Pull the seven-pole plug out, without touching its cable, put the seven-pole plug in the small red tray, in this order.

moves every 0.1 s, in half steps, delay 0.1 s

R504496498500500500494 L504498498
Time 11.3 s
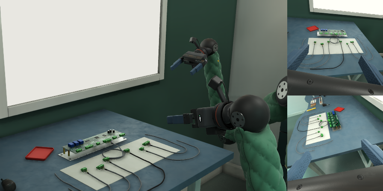C516 R545592683435543438431499572110e620686732 L531584497445533577582507556110e605683441

R497500490500504500500
R487504480501508497488
R475510464501514493500
R465514449499522489493
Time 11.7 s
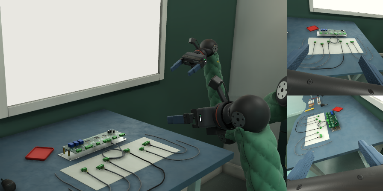C516 R543593680433544441434500575098e620685732 L531584497445533577582507556110e605683441

R455520435501528488500
R447524428500532487494
R445524425500532487500e465446525
R445524423500534487494e450436521
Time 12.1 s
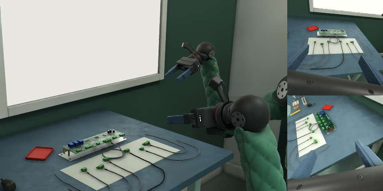C516 R532598666427551455451506587085e618678737 L531584497445533577582507556110e605683441

R448524425500532487500e440432515
R451522426500532487500e439414522
R455520433500528487494e439406522
R458518441499526489500e421450482 L504496498
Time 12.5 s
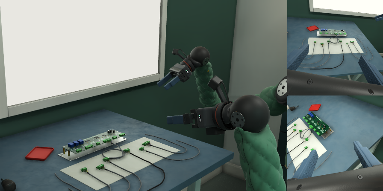C516 R519604649424560475476510597073e604657743 L531584497445533577582507556110e605683441

R460518444499526489500e404496444
R459520438499526489494e394510422
R453520430500530487500e387508407
R449524423499532485494e391490410
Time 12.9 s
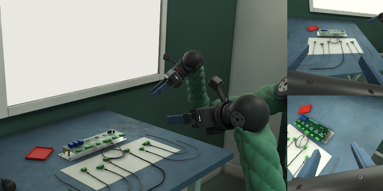C516 R511609638426566488494511599067e589657734 L531584497445533577582507556110e604683441

R452522424500532487500e406456436
R453522425502532486493e414434450
R452524424502532486500e416428446
R451524422499532485494e421428439
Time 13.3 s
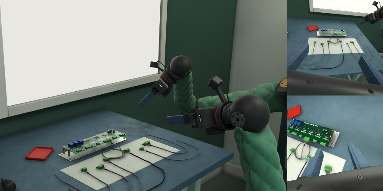C516 R499615622433574506519510598054e567649718 L531584497445533577582507556110e604683441

R453524425499532485500e428426438
R453522425499532485494e431410441
R454524427500532487500e437400443
R454522429498530487500e444408439
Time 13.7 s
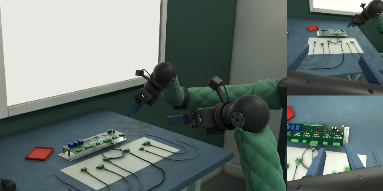C516 R489621606444580521543506590042e551631706 L531585496445533577582507556110e605683441

R459520433498528487500e450424433
R466516443498522487500e460446435
R473512451497518490500e468460442
R478510462498516492500e475474452
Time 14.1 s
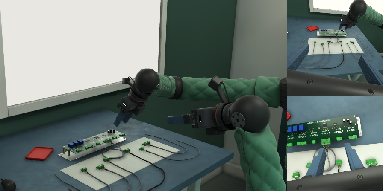C516 R479626591458585531561501579042e539611690 L531584496445533577582507556110e604682441

R484506472499512494500e481482458
R489502483498508496500e488490472
R496498493e494498483
R502500499
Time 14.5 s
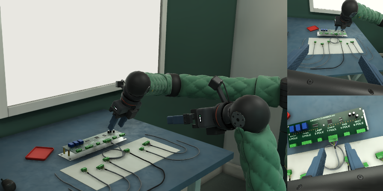C516 R476627587463587533567500575042e537608685 L531585496445533577582507556110e604683441

hold
hold
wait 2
R504496503
R504494503
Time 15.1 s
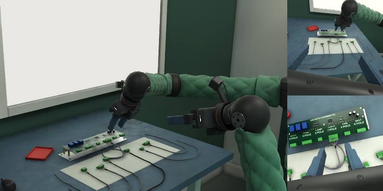C516 R476627587463587533566500575042e537608685 L531584496445533577582507556110e605682441

hold
hold
hold
R497510504e498490496
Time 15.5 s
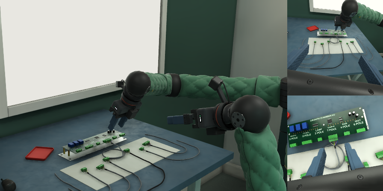C516 R476627587463587533566500575042e537608685 L531584496445533577582507556110e605682441

R492522506e501474506
R487534509e503474505
R484542508500500500500e500480504
R485544510e499480503
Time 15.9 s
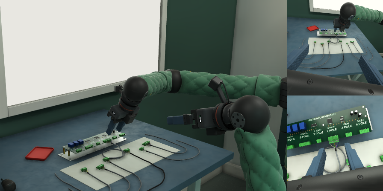C516 R473634588462586533567500575042e538601687 L531584496445532577582508556110e605682441

R488544511e501484502 Le500508504
R489528510e500472500 Le501500506
R494528510e500480500
R496516506e497490495 Le501504502
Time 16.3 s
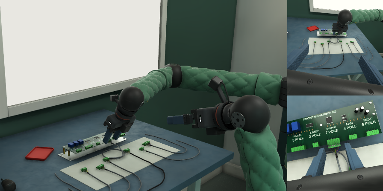C516 R471642590463586534567500575042e539596689 L531585496445533577582507556110e605682441

R499512503
R499508503
R498496501500500500500
hold
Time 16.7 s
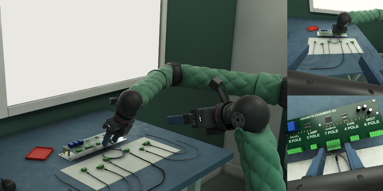C516 R470645591463587533567500575042e539596689 L531584496445533577582507556110e604682441

hold
R503496501
hold
R503496501500500500473
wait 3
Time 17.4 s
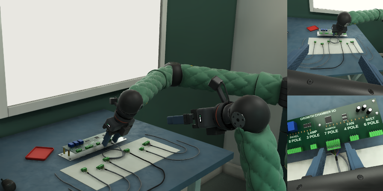C516 R470644591463587534567500575038e539595689 L531584496445533577582507556110e605682441

hold
hold
R503498501500498500500
R504498500500494500500
R506498499500490500500
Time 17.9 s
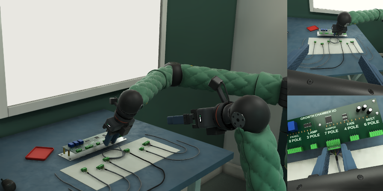C516 R470644591462586534566500575026e539595689 L531584496445533577582507556110e605682441

R506498499500490500500
R506498499500496500500
R505498497499508498500
R505498497499516498500
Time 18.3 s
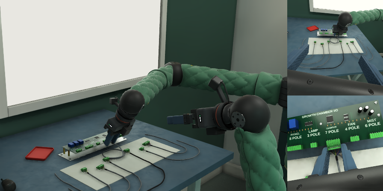C516 R471645591461586532563500578026e539595690 L531584496445533577582507556110e605682441

R504498495499518498500
hold
R506498499498496501500
R507498501500486500500
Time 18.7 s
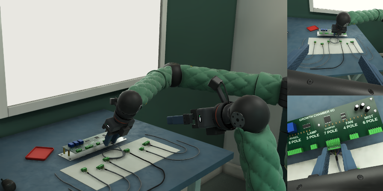C516 R471645590464586535570500572026e538596688 L531584496445533577582507556110e604682441

R507498501499482498500
hold
R505498497499504498500
R504498495500516500500
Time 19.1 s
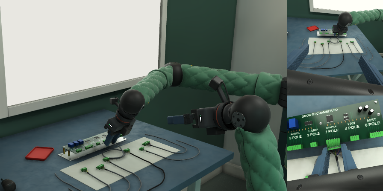C516 R471645590461586532563500578026e539596690 L531584496445533577582507556110e605682441

R506498495500520500500
R507498496499510498500
R509498495499496498500
R512498496499490498500
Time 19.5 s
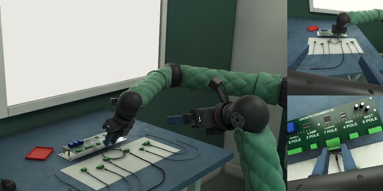C516 R471645590464586536570500572026e538596688 L531585496445533577583507556110e604682441

R512498494
R514498493499498498500
R515498490
R510498493
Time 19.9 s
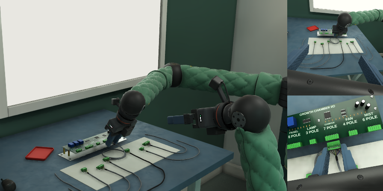C516 R473644589463586534566499575026e538596688 L531584496445533577582507556110e605682441

hold
hold
hold
hold
R503480501
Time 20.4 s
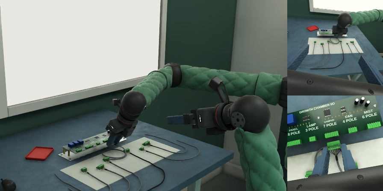C516 R473645588463586534567499575026e538596688 L531584496445533577582507556110e605682441

R503460501e497480490
R504436500e499462494
R506418499e502434490
R506400499e506404486
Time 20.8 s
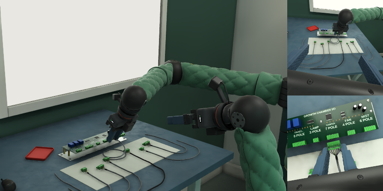C516 R474638588463586534566499575026e538591688 L531585496445533577582507556110e604682441

R506390499e511400486
R504384498e516392483
R505386497e514412479
R505384497e517418480
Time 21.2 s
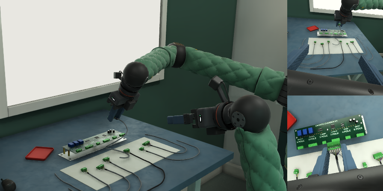C516 R474616587463586534567499575026e541569686 L531584496445533577582507556110e605682441

R504388500e519422479
R502388499e524416476
R496392497e524420472
R475400490e510444459
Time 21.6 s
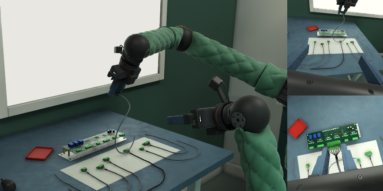C516 R475592587463586534567499575026e547550684 L531584496445533577582507556110e605683441

R448416486498502501500e492472446
R420450480497502499500e475496430
R402476476e468510420
R398494476e464520413
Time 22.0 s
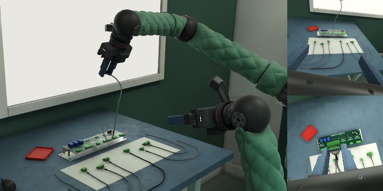C516 R464575583464587533567500574026e548541674 L531584496445533577582507556110e605682441

R395496475498502501500e464524404
R398498476
R397498474
R395500475499500503500
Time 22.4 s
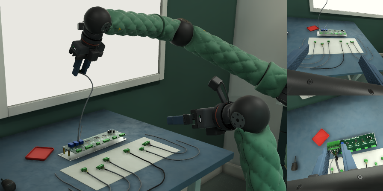C516 R442575578466588533568499573026e542543657 L531584496445533577582507556110e605682441

R398506476498502501500
R406526479
R421552482498500501500
R448582491498500501500
